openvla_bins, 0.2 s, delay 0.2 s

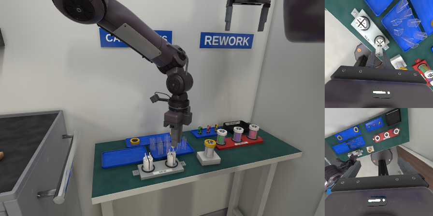R 288 -283 624, -2 94 34, 100 -1 8, 110. L 49 116 625, -3 94 35, 49 -29 82, 20. Base. Camera 439, 2 -94 -34

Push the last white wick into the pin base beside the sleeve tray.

128 128 128 128 128 128 255 128 129 128 128 128 128 42 128 128 128
